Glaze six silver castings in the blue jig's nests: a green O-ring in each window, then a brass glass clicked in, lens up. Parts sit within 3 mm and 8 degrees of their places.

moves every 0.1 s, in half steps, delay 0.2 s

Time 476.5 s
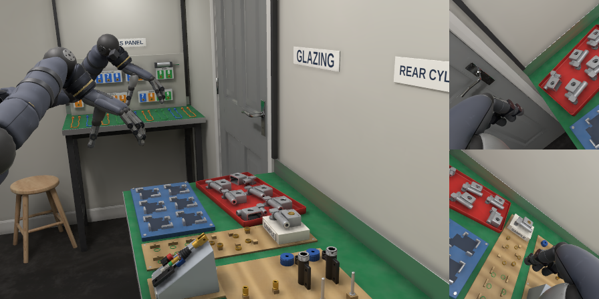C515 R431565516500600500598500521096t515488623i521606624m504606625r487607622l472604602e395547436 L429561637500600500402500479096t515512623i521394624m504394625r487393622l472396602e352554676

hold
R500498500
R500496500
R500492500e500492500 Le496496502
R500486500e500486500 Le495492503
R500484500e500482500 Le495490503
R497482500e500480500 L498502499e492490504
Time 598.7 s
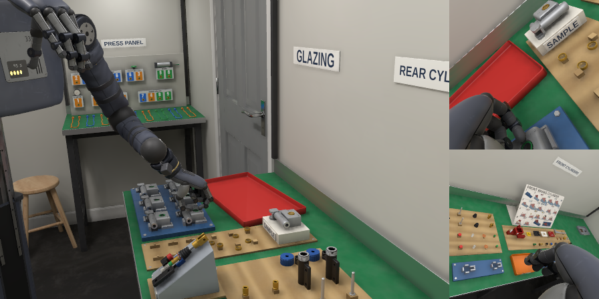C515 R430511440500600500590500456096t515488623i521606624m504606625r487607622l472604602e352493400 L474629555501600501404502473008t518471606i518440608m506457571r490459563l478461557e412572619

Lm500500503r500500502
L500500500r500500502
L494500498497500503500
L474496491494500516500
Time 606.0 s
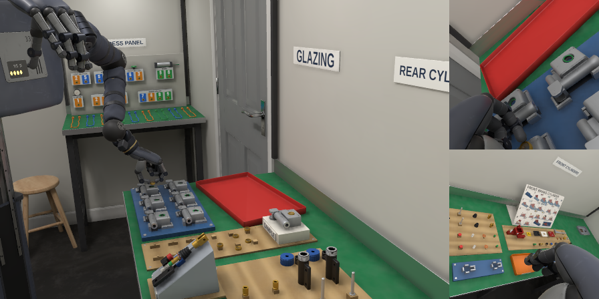C515 R430511440500600500590500456096t515488623i521606624m504606625r487607622l472604602e352493400 L435627607502600500404502473005t518468607i519441608m507456568r490459560l479460554e399527661

hold
hold
L498502499
L497506497
L498508499
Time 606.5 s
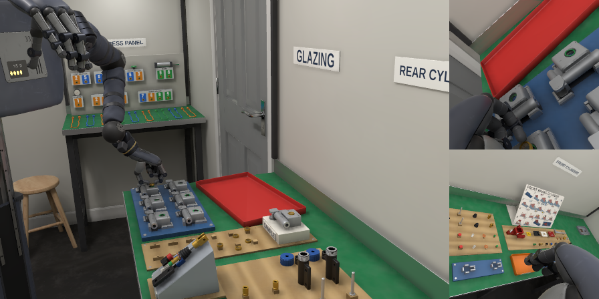C515 R430511440500600500590500456096t515488623i521606624m504606625r487607622l472604602e352493400 L434628608502600501404502473005t518468607i519441608m507456568r490459560l479460555e398527661

L500506500
L500504500
L500504500
L500504500
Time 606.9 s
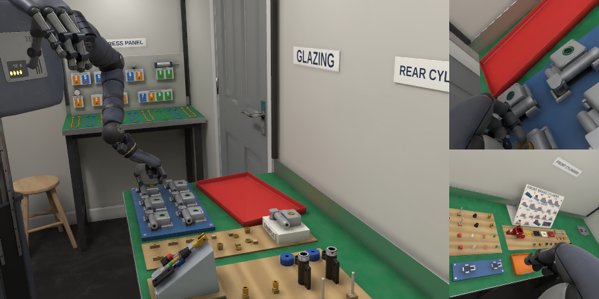C515 R430511440500600500590500456096t515488623i521606624m504606625r487607622l472604602e352493400 L434629608502600501404502473005t518468607i519441608m507456568r490459560l479460555e397529660

hold
hold
hold
L499502502t500499499i500501500
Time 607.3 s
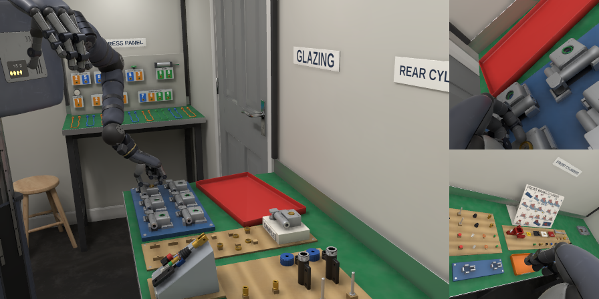C515 R430511440500600500590500456096t515488623i521606624m504606625r487607622l472604602e352493400 L434630608502600501404502473005t518468607i519441608m507456568r490459560l479460555e396529660

L499502502499500502500t501500500i500501500
Lt500502500i500498500
Lt500504501i500497500
L500500500t500505502i500495500
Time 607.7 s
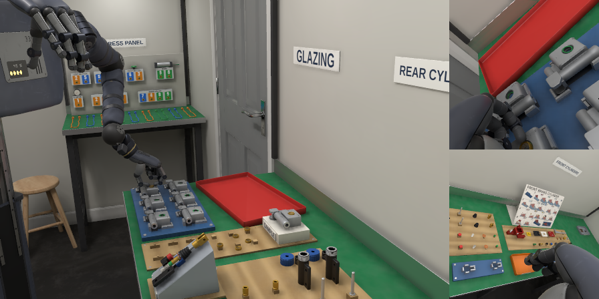C515 R430511440500600500590500456096t515488623i521606624m504606625r487607622l472604602e352493400 L434630608502600500404502473005t518468607i519441608m507456568r490459560l479460555e397529660

L500498500t499508500i499492500m500500502r500500502l500500501
L500492500t499508500m500500504r500501503l500501502
L500486500t499506499m500500505r500502503l500501504
Lt500500499i499498500r500501503
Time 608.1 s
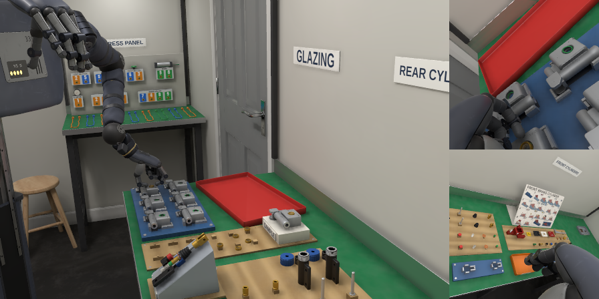C515 R430511440500600500590500456096t515488623i521606624m504606625r487607622l472604602e352493400 L434630608501600500404501473012t518473608i518436608m507456568r490459560l479460555e397529660

Lt500498500m500500502
Lt500497500m500500501r500500502l500500501
Lr500500502
L501498498
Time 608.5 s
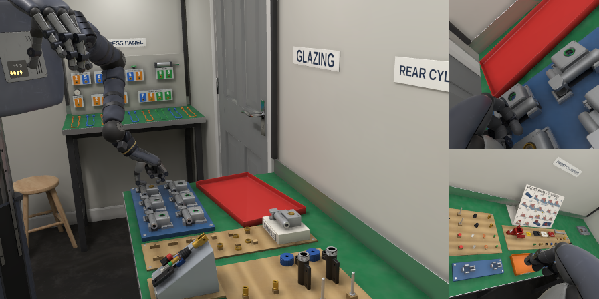C515 R430511440500600500590500456096t515488623i521606624m504606625r487607622l472604602e352493400 L434628608501600500404501473018t517476607i517431608m507456573r490460565l478461559e398527661

L506488489m500500501l501500501
L515478476
L531478450
L545482426
L555486411e500588459
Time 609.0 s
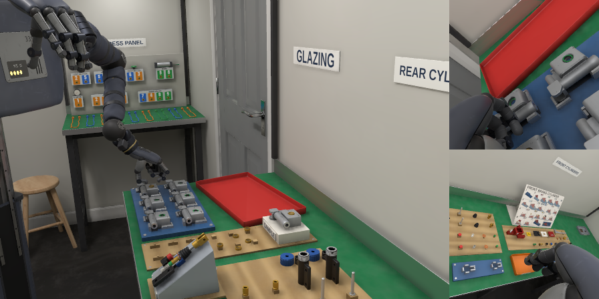C515 R430511440500600500590500456096t515488623i521606624m504606625r487607622l472604602e352493400 L435625605502600500404502473017t517475607i517431608m507456574r490460566l479461560e399528661

L559490403e509600445
L560494402e515602432
L560496402e522596420
L561496400e531588412
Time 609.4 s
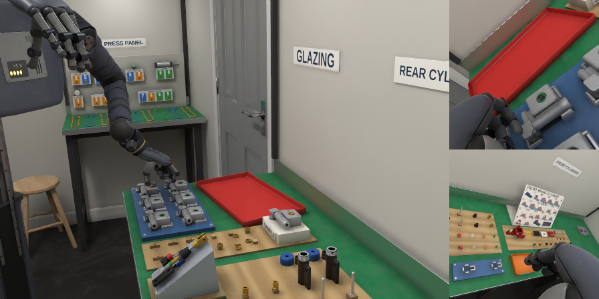C515 R430511440500600500590500456096t515488623i521606624m504606625r487607622l472604602e352493400 L447622587501600501404502473017t517475607i517431608m507456574r490460566l479461560e399546652

L561498400e536578405
L561500403500500497500e540566404
L561502403e543554401
L560504402e545544397
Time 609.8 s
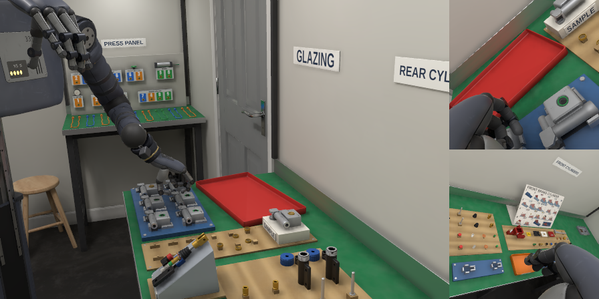C515 R430511440500600500590500456096t515488623i521606624m504606625r487607622l472604602e352493400 L460622565501600501404501473017t517475607i517431608m507456574r490460566l479461560e405566633

L560506402e545532397
L560508405e544522396
L560512405e542512398
L557518405e542504398
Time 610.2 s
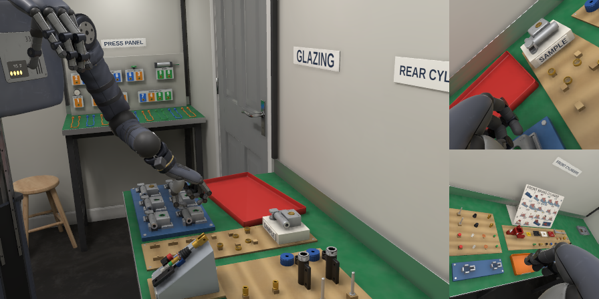C515 R430511440500600500590500456096t515488623i521606624m504606625r487607622l472604602e352493400 L474623543502600501404502473017t517475607i517431608m507456574r490460566l479461560e415576610

L556520409
L548528423
L537534440
L522534467
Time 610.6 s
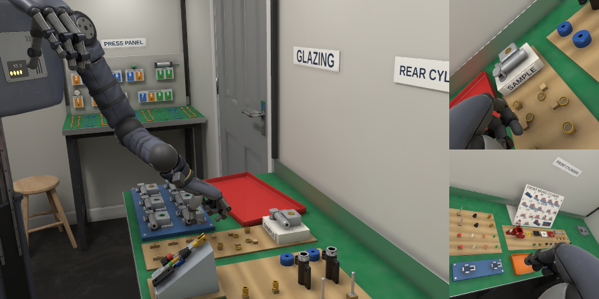C515 R430511440500600500590500456096t515488623i521606624m504606625r487607622l472604602e352493400 L487627522502600501404502473017t517475607i517431608m507456574r490460566l479461560e425577587

L509530489
L501518498
hold
hold
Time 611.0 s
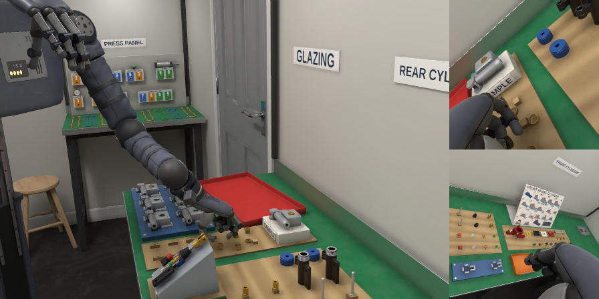C515 R430511440500600500590500456096t515488623i521606624m504606625r487607622l472604602e352493400 L493634513502600501404502473017t517475607i517431608m507456574r490460566l479461560e427575576

hold
L499508502t500496500i500504500
L499516502i501505500
L497514500t501496500i501505500
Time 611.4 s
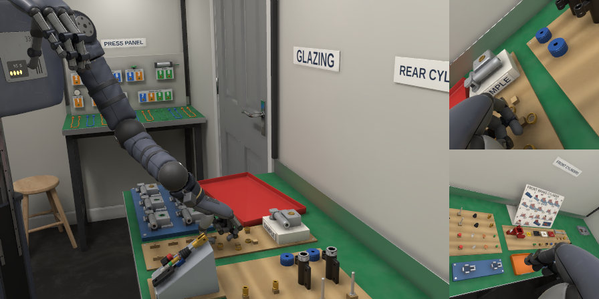C515 R430511440500600500590500456096t515488623i521606624m504606625r487607622l472604602e352493400 L493635513502600501404502473017t517475607i517431608m507456574r490460566l479461560e427575576

Li501505500
L500502500t500498500i500505500
Lt500498500i500505500
Lt500497500i501505500
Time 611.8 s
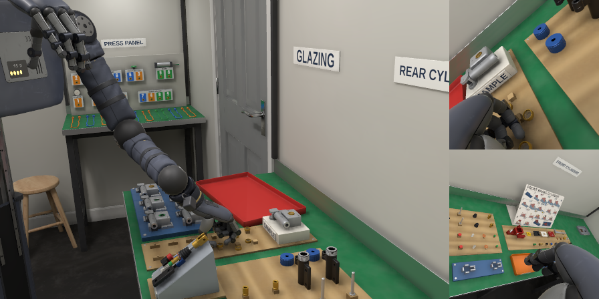C515 R430511440500600500590500456096t515488623i521606624m504606625r487607622l472604602e352493400 L492637513502600501404502473009t518470607i518437608m507456574r490460566l479461560e427576575

Lt500497500
Lt500500499i500501499
Lt500498498i500503498m500500497r500500497l500500498
hold
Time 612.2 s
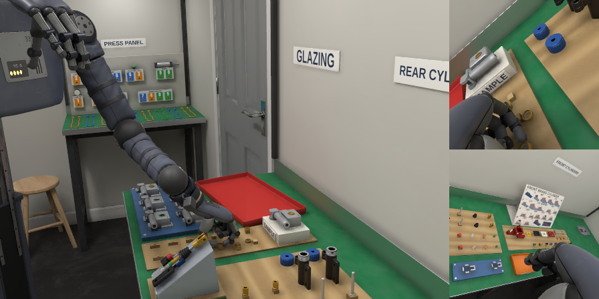C515 R430511440500600500590500456096t515488623i521606624m504606625r487607622l472604602e352493400 L492637513502600500404502473005t518469607i519441609m507456574r490460566l479461560e427576575

Lt501496498i501504498m500500497r500500497l501500497
Lt500498499i500503499m500500497r500500497l501500497
L499496502m500500497
L499490502m500500497r500499498l500499498
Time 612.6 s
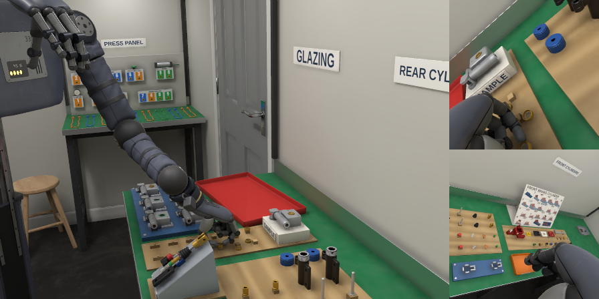C515 R430511440500600500590500456096t515488623i521606624m504606625r487607622l472604602e352493400 L492637513502600501404502473005t518468607i518441608m507456571r490460563l479461557e427576575

L498474506i501504498
L493460518
L481456552e496504561
L470462587502500501500
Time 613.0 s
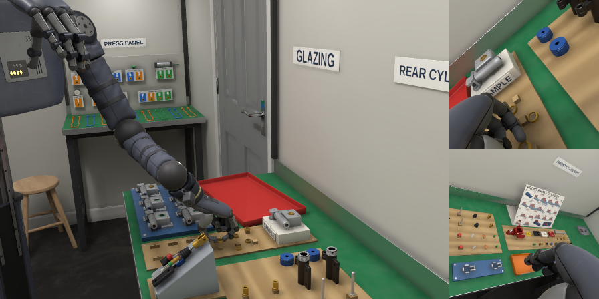C515 R430511440500600500590500456096t515488623i521606624m504606625r487607622l472604602e352493400 L492634513502600501404502473005t518468607i518441608m507456568r490460561l479460555e427576576

L465470606
L463478614r500499499
L462486616
L460490615t500498498i501505497m500500499r500499498l500499499
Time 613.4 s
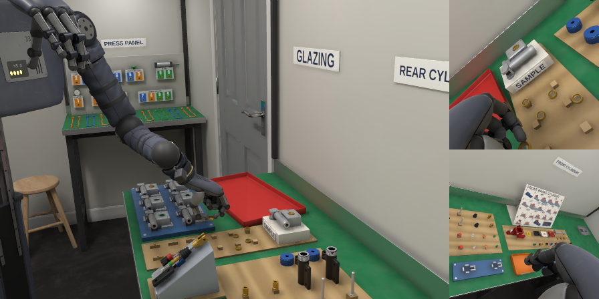C515 R430511440500600500590500456096t515488623i521606624m504606625r487607622l472604602e352493400 L485625533502600501404502473005t518468607i518441608m507456568r490459561l479460555e423577594

L460492615t500497498m500500498e465460616
L460494615t500498499i501505498l500499498e467448615
L462498616l500500499e464438610
L460500618t499499499i500504499e463426605
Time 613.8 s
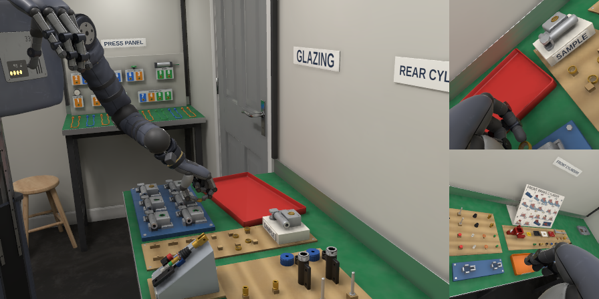C515 R430511440500600500590500456096t515488623i521606624m504606625r487607622l472604602e352493400 L477623559502600501404503473005t518468607i519441608m507456566r490458559l478459554e414571620

L462502616m500500501r500500501l501501501e468412598
L460504615e476402589
L460506615t500499499m500500502l501500501
L461508613
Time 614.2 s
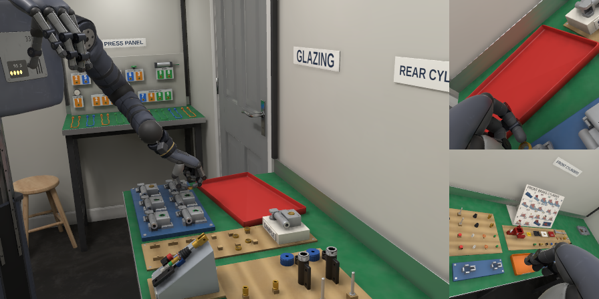C515 R430511440500600500590500456096t515488623i521606624m504606625r487607622l472604602e352493400 L468623585502600501404502473005t517468607i518441609m507456566r490458559l479460553e407554644

L466512601
L471516585
L479518560t500498498i501504497
L486518535
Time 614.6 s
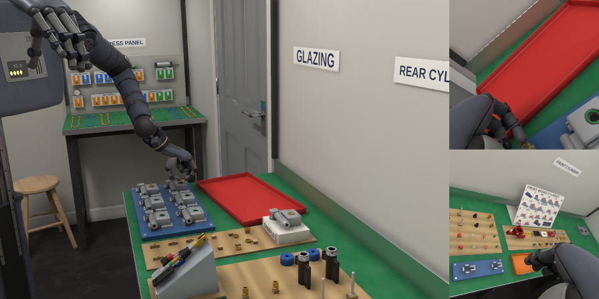C515 R430511440500600500590500456096t515488623i521606624m504606625r487607622l472604602e352493400 L460625608502600501404502473005t518468607i518441609m507456568r490458560l479459554e403532658

L493512515
Lt500499499i501504498e504498501
Ll500500501
hold
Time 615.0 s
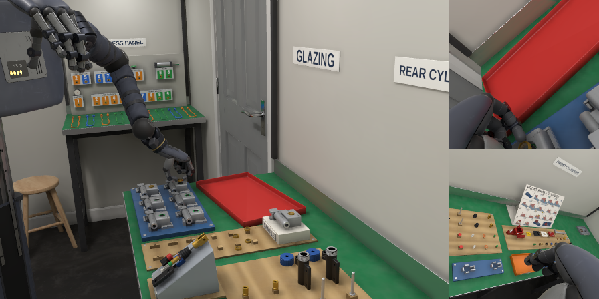C515 R430511440500600500590500456096t515488623i521606624m504606625r487607622l472604602e352493400 L457628615502600501404502473005t518468607i518441608m507456568r490458560l479459554e401528660

L500500500
L501504498
L503510500
L503512500499498502500
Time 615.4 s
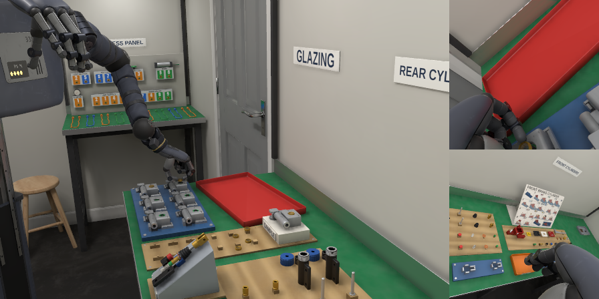C515 R430511440500600500590500456096t515488623i521606624m504606625r487607622l472604602e352493400 L458628615502600501404502473005t518468607i519441608m507456568r490458560l479459555e402527660

L502508501
L500504500500500500500
L500504500
hold
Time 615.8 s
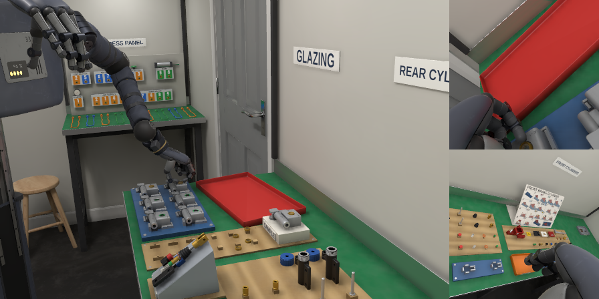C515 R430511440500600500590500456096t515488623i521606624m504606625r487607622l472604602e352493400 L458630615501600501404501472005t518468607i519441608m507456568r490458560l479459555e401529660

hold
Lt500498499
Lm500500499l500500499
Li500503499
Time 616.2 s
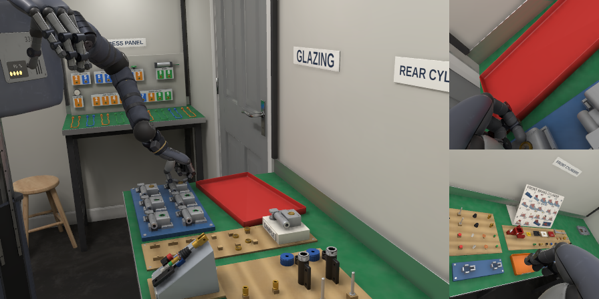C515 R430511440500600500590500456096t515488623i521606624m504606625r487607622l472604602e352493400 L458630615502600501404502473005t518468607i519441608m507456568r490458560l479459555e401530660

L502504501t500499500i500501500l501500500
L502506501498502499500t500501500i500499500m500500501l500500501
Lt500503500i500498500m500500501
L500506503500500500500t500504500i500496500
Lt500506502i500495500
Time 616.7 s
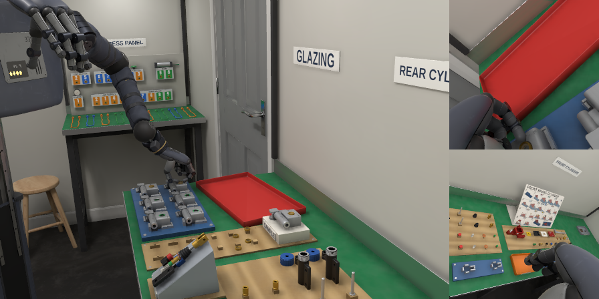C515 R430511440500600500590500456096t515488623i521606624m504606625r487607622l472604602e352493400 L458630614502600500404502473005t517468607i518441608m507456567r490458560l479459554e401529660

L499502502t499509502i498489500m500500503r500500502l500500501
L499494502t499510502i498489500m500500504r500502503l501501503
L497490500t499509500i498495500m500500505r500502503
L498492499t500502499i500500501r500501503l501501503
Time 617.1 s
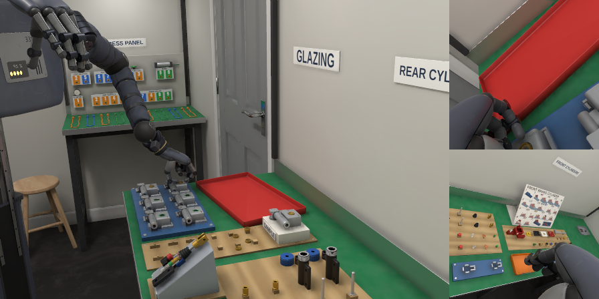C515 R430511440500600500590500456096t515488623i521606624m504606625r487607622l472604602e352493400 L458630615502600500404502473012t517472606i518435607m507456569r490458560l478459555e401529660

L500496500t500497499i500502500
Lt500495500r500500502
Li500501500r500500502
L500498497
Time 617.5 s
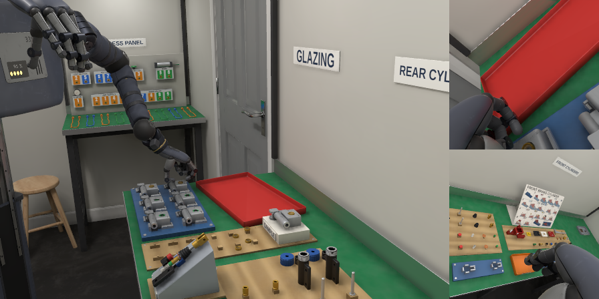C515 R430511440500600500590500456096t515488623i521606624m504606625r487607622l472604602e352493400 L458628615502600500404502473021t517479606i517430608m507456573r490460564l479461559e401528660

L505488488m499500501
L512478473
L526478446
L538484420
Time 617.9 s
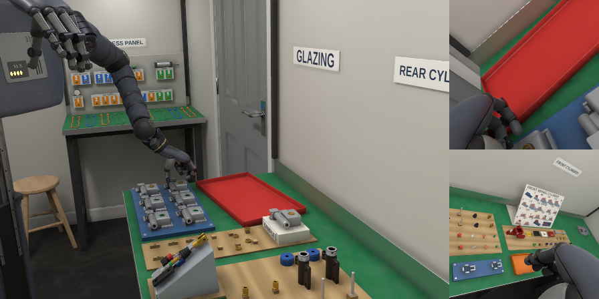C515 R430511440500600500590500456096t515488623i521606624m504606625r487607622l472604602e352493400 L458627614502600500404502473017t517475607i517431608m506456574r490460566l479461559e402528660

L544486402
L547490396e524594442
L546494393e530596429
L549496393e532592417
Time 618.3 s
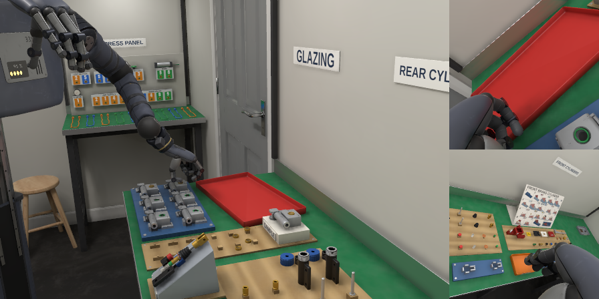C515 R430511440500600500590500456096t515488623i521606624m504606625r487607622l472604602e352493400 L466623598502600500404502473017t517475607i517431608m506456574r490460566l479461559e405540654

L549496393500500500500e534584409
L549498393e539574402
L548500392e541562399
L548502394e541550396
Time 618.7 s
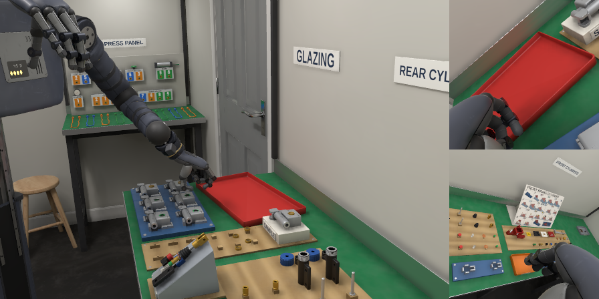C515 R430511440500600500590500456096t515488623i521606624m504606625r487607622l472604602e352493400 L476623574502600501404502473017t517475607i517431608m506456574r490460566l479461559e412560637

L548506394e542538395
L548508394e541528394
L548510394e539518392
L547514396e538508391
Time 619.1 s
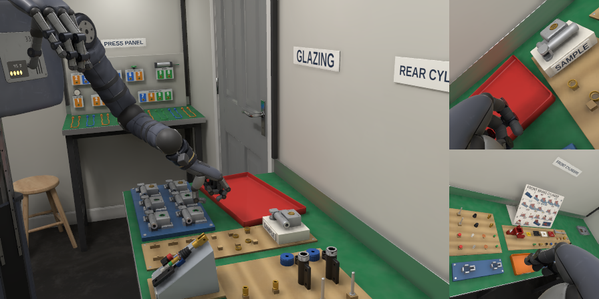C515 R430511440500600500590500456096t515488623i521606624m504606625r487607622l472604602e352493400 L487624550501600501404502473017t517475607i517431608m506456574r490460566l479461559e421572613

L545520397e535500391
L544526402e531492393
L537534417e523486405
L528540438e517484423
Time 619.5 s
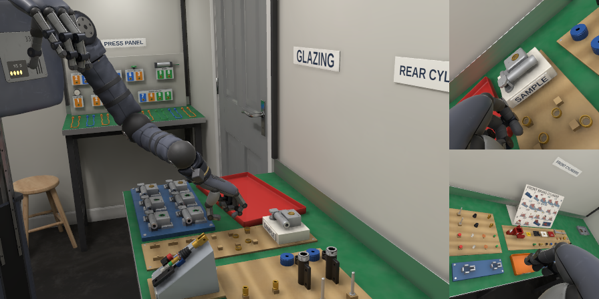C515 R430511440500600500590500456096t515488623i521606624m504606625r487607622l472604602e352493400 L498627527501600501404502473017t517475607i517431608m506456574r490460566l479461559e430574589

L515538466
L506532489
L500518500
hold
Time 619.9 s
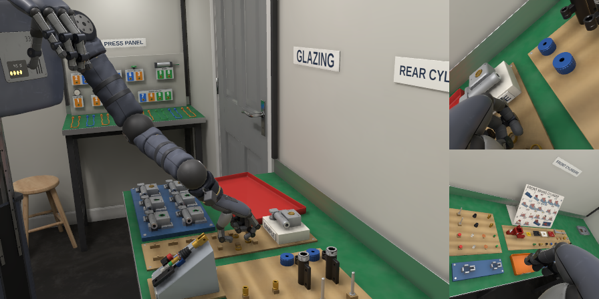C515 R430511440500600500590500456096t515488623i521606624m504606625r487607622l472604602e352493400 L504635512501600501404502473017t517475607i517431608m506456574r490460566l479461559e434571571

hold
hold
L500508500501500498500t501496500i501504500
L500516500i501505500
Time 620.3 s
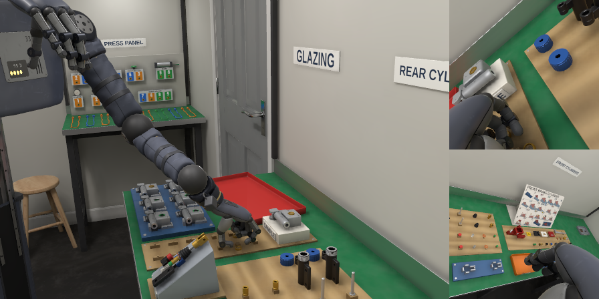C515 R430511440500600500590500456096t515488623i521606624m504606625r487607622l472604602e352493400 L504637512502600501404502473017t517475607i517431608m506456574r490460566l479461559e434571570

L498512499t501496500i501505500
Li500505500
L500502500t500498500i500505500
Lt500498500i500505500
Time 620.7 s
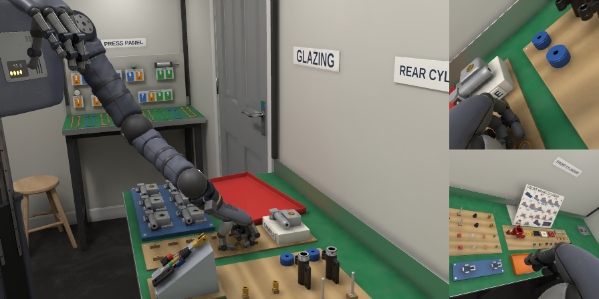C515 R430511440500600500590500456096t515488623i521606624m504606625r487607622l472604602e352493400 L504639512502600501404503473011t517471607i518435608m506456574r490460566l479461559e434571569

Lt500497500i501505500
Lt500497500
Lt500500499i500502499
Lt500498498i500503497m501500497r500500498l500500498
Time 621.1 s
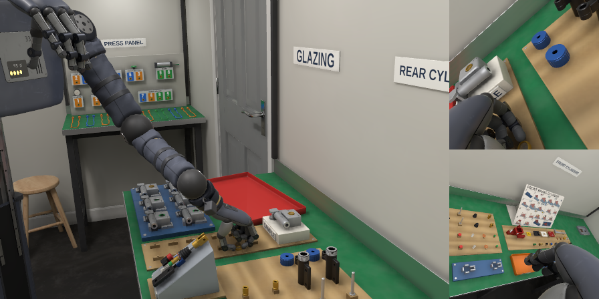C515 R430511440500600500590500456096t515488623i521606624m504606625r487607622l472604602e352493400 L504640512502600501404503473006t517469607i518440608m506456574r490460566l479461559e434571569

L500500500r500500497
Lt501496498i501504498m500500497l500500497
L500498500i501504499m500500497r500500497
L500494500t500499499m500500497r500500497l500500498
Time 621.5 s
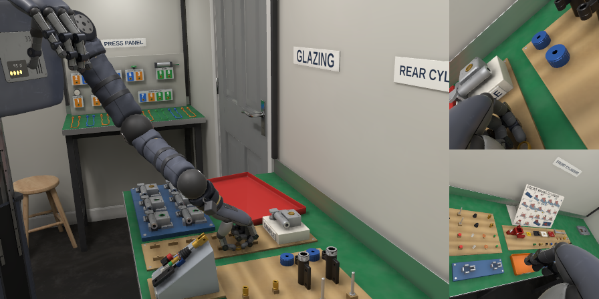C515 R430511440500600500590500456096t515488623i521606624m504606625r487607622l472604602e352493400 L504640512502600501404503473005t518468606i518441608m507456572r490460564l479461558e434571569

L499488502499500502500m500500497r500499498l500499498
L495472503
L488456511
L467450537
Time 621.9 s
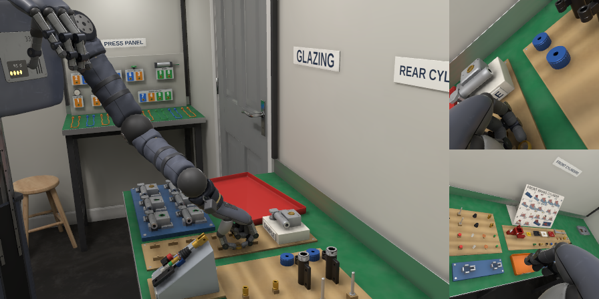C515 R430511440500600500590500456096t515488623i521606624m504606625r487607622l472604602e352493400 L504638512502600501404502473005t518468606i519441608m506456568r491460561l478460555e434571570

L444452562
L428462578e463520602
L422472586r499499499e459512606
L418482588t500498499e452506603
